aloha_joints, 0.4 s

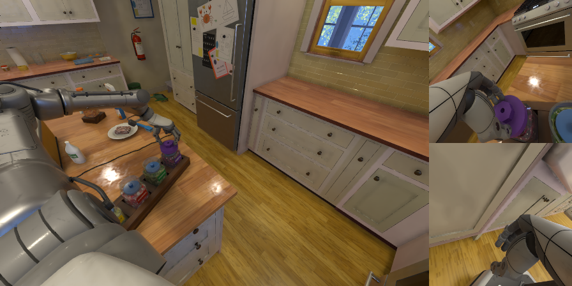R joints 0 17 -75 23 -129 44 3, -20 -318 472, 0 0 -100, -93 -37 0, 30, tips 15 28 134, 25 74 135, 6 74 135, -11 74 131. L joints 10 97 -25 97 125 -48 -53, 494 585 1089, -2 1 -100, -70 71 2, 50, tips 13 -17 134, 26 -84 136, 6 -84 135, -11 -44 71. Torso joints 892. Base. Head 35 40. Camera 121 52 1600, 63 44 -65, 57 -82 0
[0.167, 1.693, -0.437, 1.694, 2.183, -0.839, -0.930, 0.49, 0.013, -0.017, 0.134, 0.026, -0.084, 0.136, 0.006, -0.084, 0.135, -0.011, -0.044, 0.071, -0.006, 0.297, -1.300, 0.399, -2.256, 0.764, 0.060, 0.29, 0.015, 0.028, 0.134, 0.025, 0.074, 0.135, 0.006, 0.074, 0.135, -0.011, 0.074, 0.131, 0.892, 0.000, 0.000, 0.000, 0.612, 0.699]

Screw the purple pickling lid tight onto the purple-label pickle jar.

[0.096, 1.857, -0.613, 1.952, 1.666, -0.360, 0.004, 0.48, 0.013, -0.017, 0.134, 0.026, -0.084, 0.136, 0.006, -0.084, 0.135, -0.011, -0.044, 0.071, -0.006, 0.298, -1.301, 0.401, -2.256, 0.766, 0.063, 0.29, 0.015, 0.028, 0.134, 0.025, 0.074, 0.135, 0.006, 0.074, 0.135, -0.011, 0.074, 0.131, 0.892, 0.000, 0.000, 0.000, 0.611, 0.699]
